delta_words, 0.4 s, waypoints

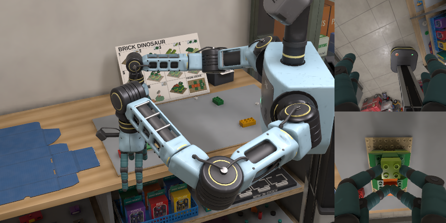R -145 893 1582, 4 100 1, 95 -4 30, 24, tips 19 -19 129, 19 22 131, -19 5 126, -19 -5 126. L -114 715 954, 0 100 0, 6 0 100, 112, tips 19 66 131, 19 -66 131, -19 -66 131, -19 66 131. Base. Camera 1012, -2 49 87, 100 4 0

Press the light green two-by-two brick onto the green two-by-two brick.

R down 12 close 15t500529485i500453468m500469476r500530476 L right 1 near 1 B500500500
